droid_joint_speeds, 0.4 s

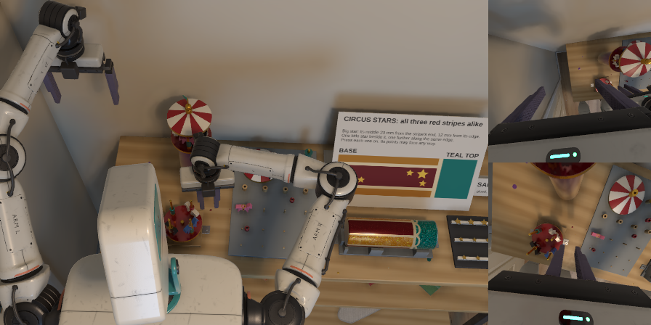R joints 96 27 -94 106 -85 87 -109, 416 -77 138, 1 0 -100, 12 -99 0, 26. L joints 133 14 -132 44 -42 103 -160, 559 215 398, 0 0 -100, 0 -100 0, 128. Torso joints 333. Base. Camera -253 -147 1483, 51 -1 -86, 2 -100 3

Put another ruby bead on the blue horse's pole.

[-0.11, 0.37, -0.15, 0.24, -0.18, -0.15, 1.58, 0.80, 0.00, 0.00, 0.00, 0.00, 0.00, 0.00, 0.00, 0.00, 0.000, 0.000, 0.000, 0.000]
